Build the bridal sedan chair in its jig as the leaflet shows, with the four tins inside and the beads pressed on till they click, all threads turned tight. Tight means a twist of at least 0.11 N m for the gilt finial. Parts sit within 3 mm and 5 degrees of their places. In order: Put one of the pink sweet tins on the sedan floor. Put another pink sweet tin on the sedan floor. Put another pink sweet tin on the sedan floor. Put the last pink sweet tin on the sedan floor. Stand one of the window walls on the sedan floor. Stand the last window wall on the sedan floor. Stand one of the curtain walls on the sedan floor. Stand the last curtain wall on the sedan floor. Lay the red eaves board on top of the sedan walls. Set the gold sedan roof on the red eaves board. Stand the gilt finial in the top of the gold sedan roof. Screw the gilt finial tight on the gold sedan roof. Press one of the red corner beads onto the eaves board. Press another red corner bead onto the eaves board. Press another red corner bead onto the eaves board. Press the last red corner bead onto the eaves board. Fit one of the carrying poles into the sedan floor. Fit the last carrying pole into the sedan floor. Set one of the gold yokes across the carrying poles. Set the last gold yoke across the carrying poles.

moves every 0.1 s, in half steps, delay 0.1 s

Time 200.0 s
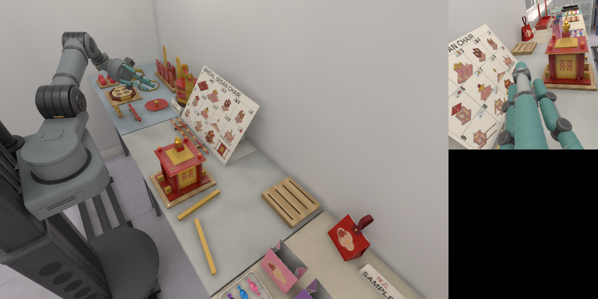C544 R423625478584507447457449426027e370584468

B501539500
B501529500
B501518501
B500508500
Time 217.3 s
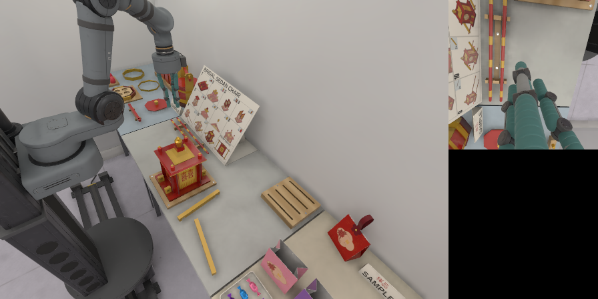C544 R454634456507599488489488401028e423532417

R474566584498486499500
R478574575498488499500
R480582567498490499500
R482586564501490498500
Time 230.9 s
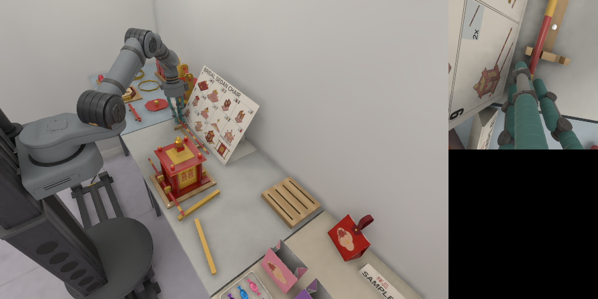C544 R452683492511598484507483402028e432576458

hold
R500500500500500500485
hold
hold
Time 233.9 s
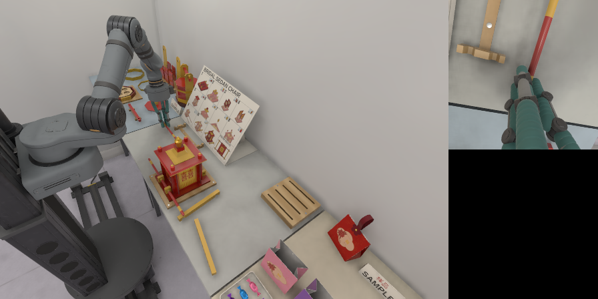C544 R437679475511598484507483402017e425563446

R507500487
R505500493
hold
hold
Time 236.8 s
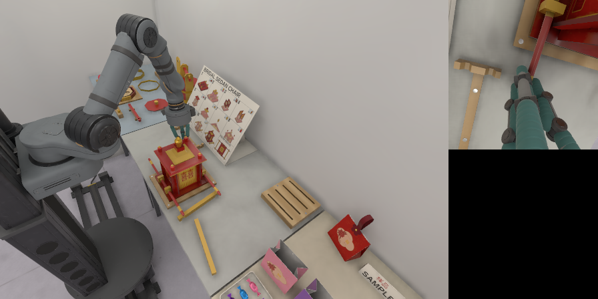C544 R466679433511598484508483402017e444555418

hold
hold
hold
hold
R499476504500500500512
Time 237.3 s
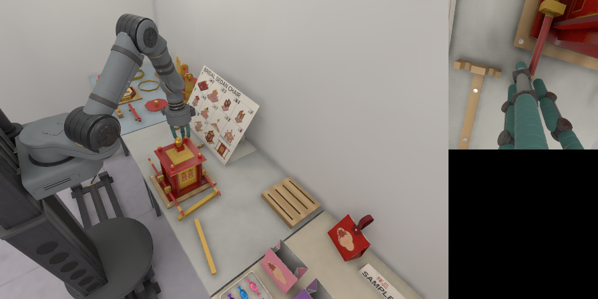C544 R465679433511598484508483402028e444555418

R495448507
R495420507
R497404501
R500394500
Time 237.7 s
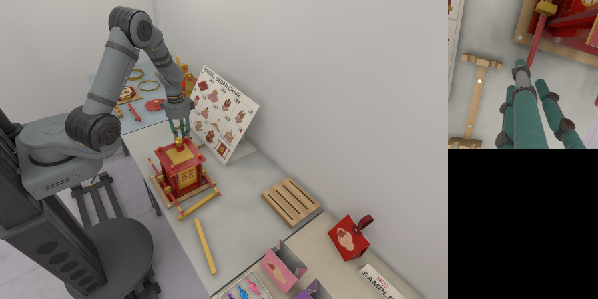C544 R465669434511598484508483402038e441549414

R501392498
R500390500
R500390500
R500390500
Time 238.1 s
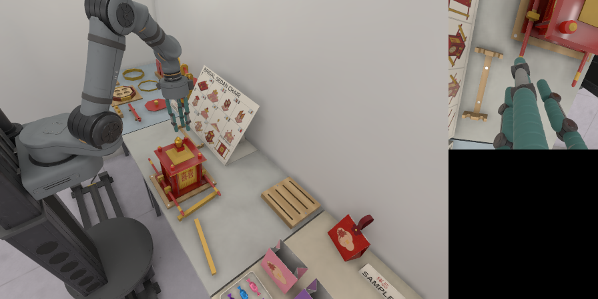C544 R465645434511598485508484402040e434538404

R502396494
R508416477500502500500
R514440454502504501500
R522468425501506503500
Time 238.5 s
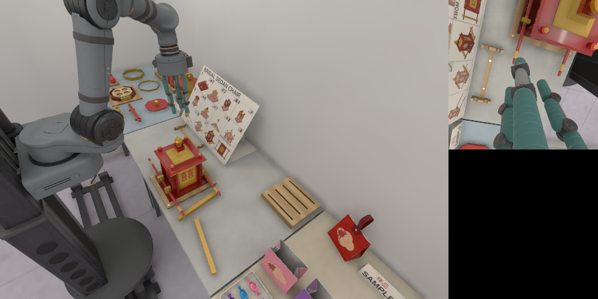C544 R465624433511598485507484402040e429533395

R528490404503506503500e498494427
R531502394503506503500
R532502392504506501500
R531500396504506501500
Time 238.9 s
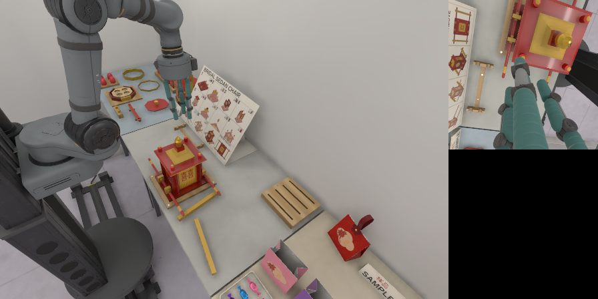C544 R471620414508599487504487401040e428531380

R531500396504508501500
R529500394505508504500
R532500392503506503500
R531504394504506501500
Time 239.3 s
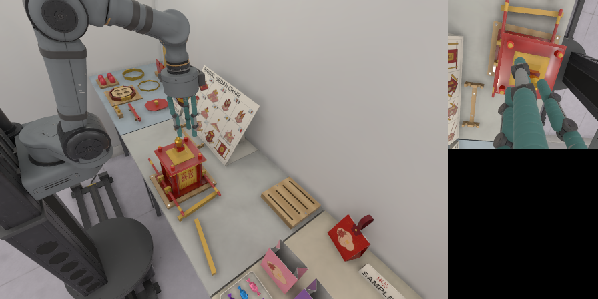C544 R477620391506599491499491400040e425530367

R531512396504506501500
R530522398504506501500
R529534402503506503500
R527548408503506503500
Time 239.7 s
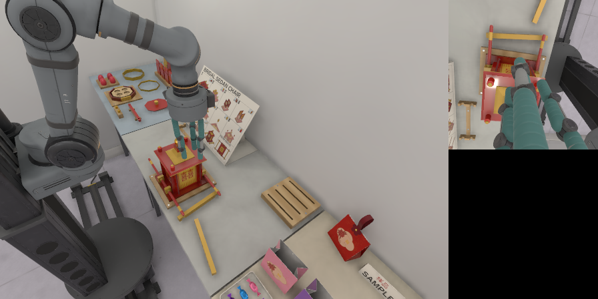C544 R484623369504600495495495400040e427531358

R525560413502506501500
R521572423502506501500
R520582433502506501500
R519590441
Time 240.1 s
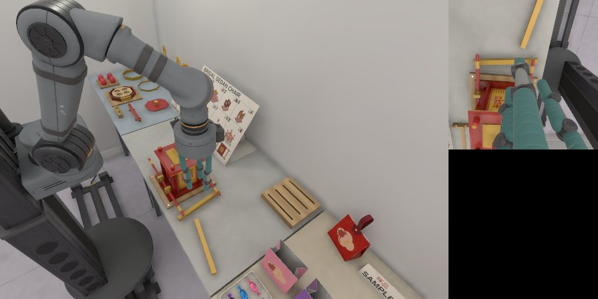C544 R489635350501600497490497401040e436534351

R516594448501502498500e549540462
R513596452503504499500
R512596453
R515594457500502500500
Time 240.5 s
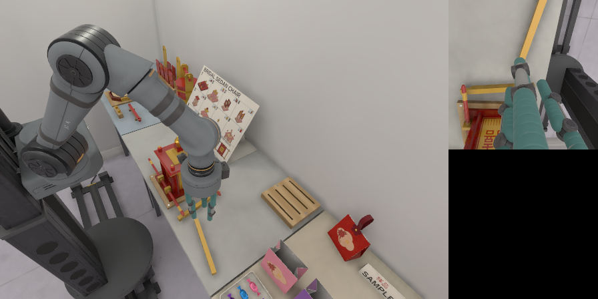C544 R492655338500600499487499401040e447543343

R515588463500502500500
R509570474501502498500
R505550487
R503524497
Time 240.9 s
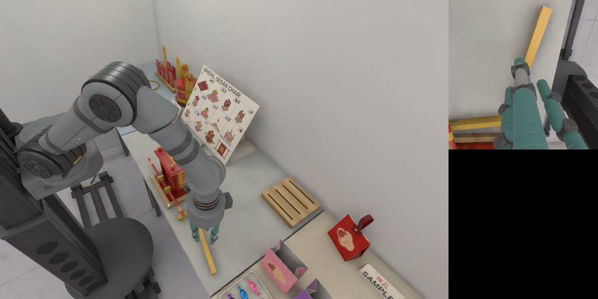C544 R495674330499600500486500401040e458554336

hold
R500500500
hold
hold
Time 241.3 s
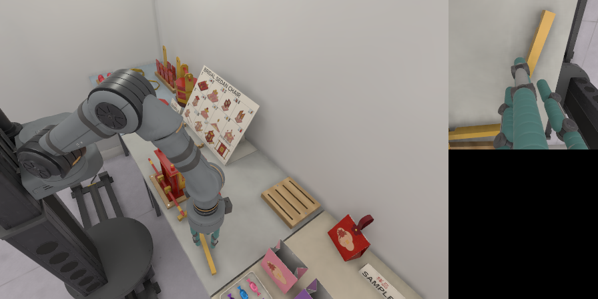C544 R495677329500600500486500401040e459556335

hold
R499514502
R497528501
R500534500
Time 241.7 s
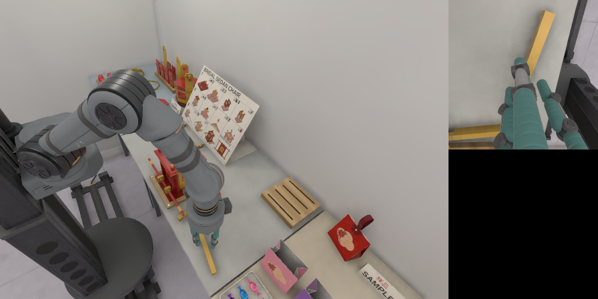C544 R495678329500600500486500401040e460557335

R500528500
R500516500
hold
hold
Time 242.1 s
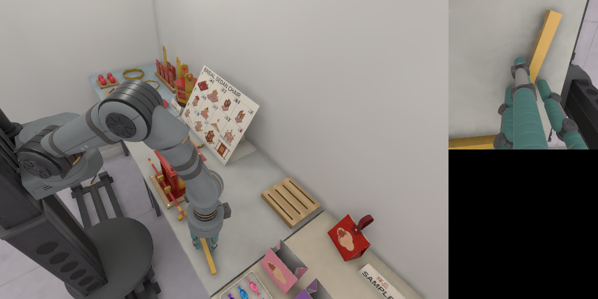C544 R495684329500600500486500401040e462561335

R500500500502502501479
hold
R500500500500500500500
hold
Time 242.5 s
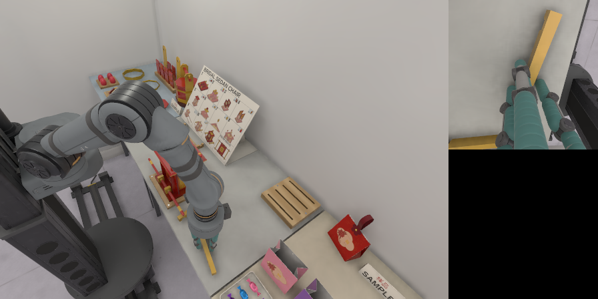C544 R495684329500600501485501401030e462561334

R500500500
hold
hold
hold
R497476501500498500500
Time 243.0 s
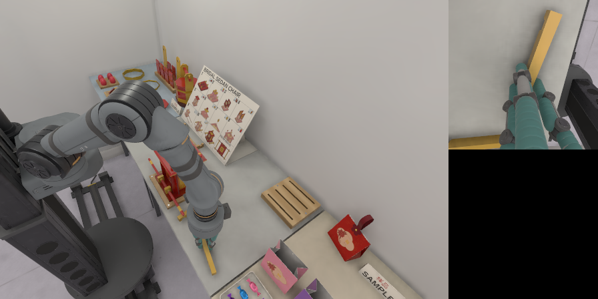C544 R495684329500600500485500401023e462561335

R495448507500496500500
R489420519499490502500
R484406533499482502500
R481398540499478502500
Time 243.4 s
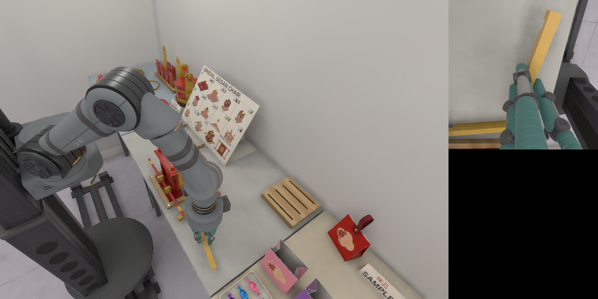C544 R494674331500600500489500401023e457554337

R479396541499478502500
R479396541501478503500
R479396541501476503500
R477400547501474503500e437466522
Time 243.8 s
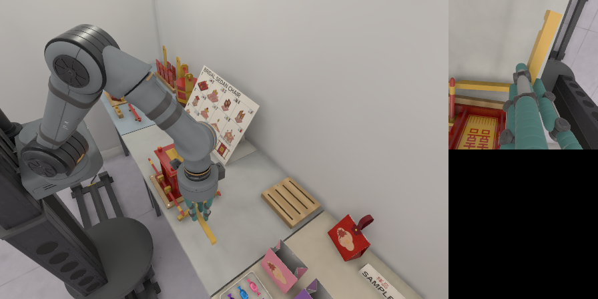C544 R489652339500600500505500400023e444540343

R476402551499472502500
R471408558499468502500
R470418566501464503500
R468436571501462503500
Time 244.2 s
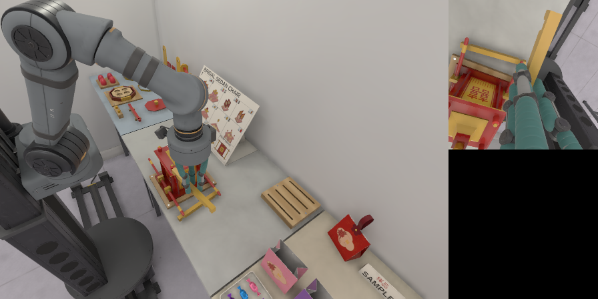C544 R484631350500600500526500403023e430533348

R466452573501462503500
R464468572499460502500
R466482573499460502500
R466492573501460503500
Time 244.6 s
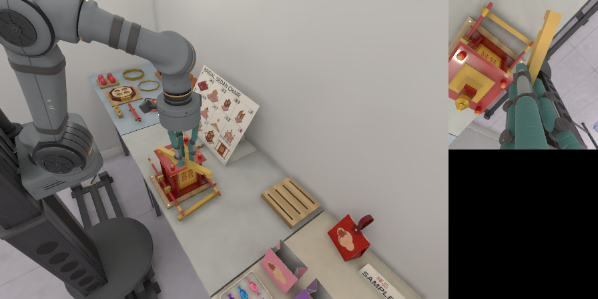C544 R477619365500600500552500414023e421530353

R466498573502462501500
R464500570502462501500
R464500570502460501500
R466500571501460503500
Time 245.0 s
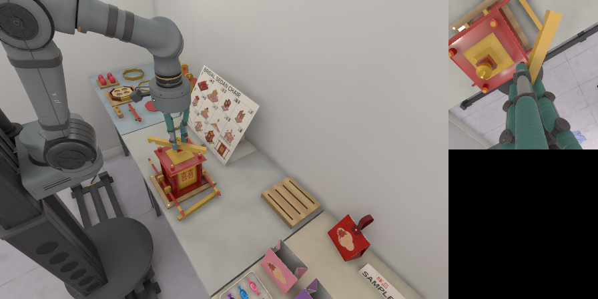C544 R470618380500600499574500433023e417529357

R466500571499462502500
R464500570500462500500
R464500570502462501500
R464500570502462501500
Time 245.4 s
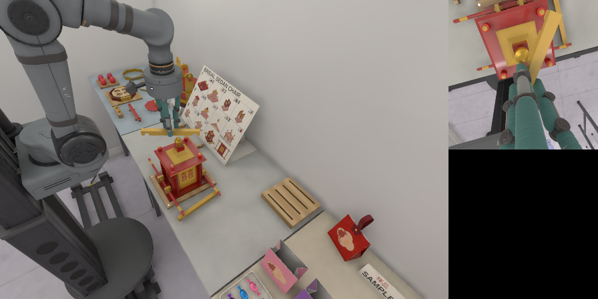C544 R462619395500600499590500457023e417529361

R466500571502462501500
R466500573502460501500
R466500571502462501500
R469506563500466500500
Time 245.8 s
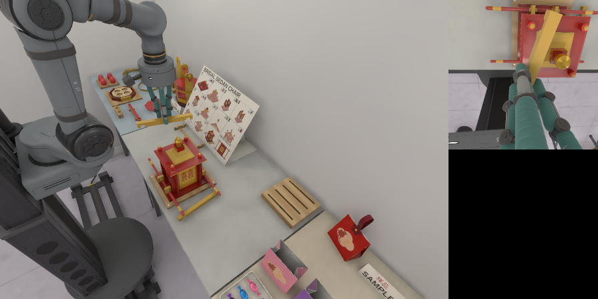C544 R455618410500600500599500485023e419529366

R472518554500470500500
R483550534502480501500
R492580516
R499600504502498501500
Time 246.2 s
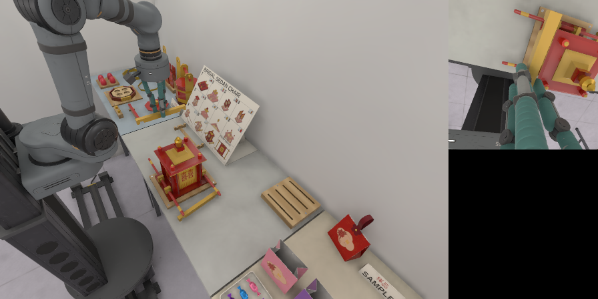C544 R449624422500600499600500507023e421529374

R501610498e528518540
R501614498e534530548
R501612498
R501608498
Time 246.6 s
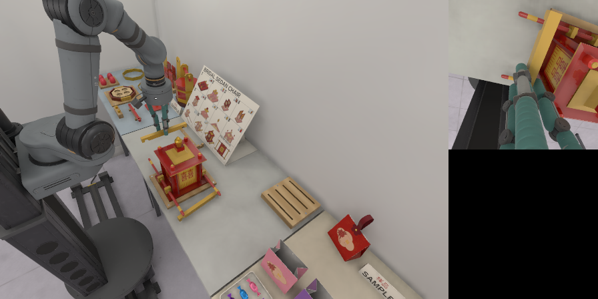C544 R449647422500600499600500508023e428534385

R501602498
R501580496
R501554496
R501526498
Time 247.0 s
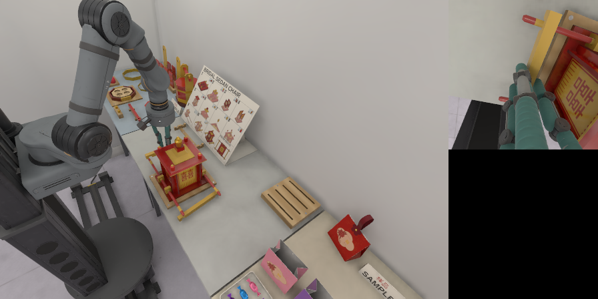C544 R449668422500600499600500508023e435542397

hold
hold
R500506500499502502500
R500514500497502501500
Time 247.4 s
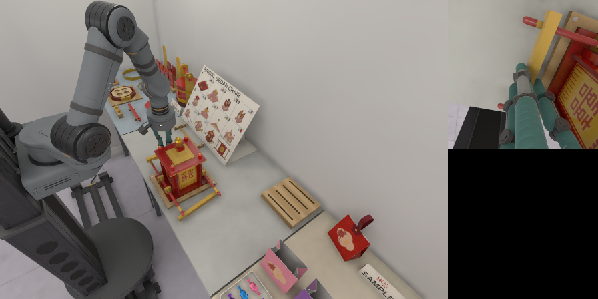C544 R449671422500600500600500508023e436544399

R500518500
R500516500
R500516500
R500514500
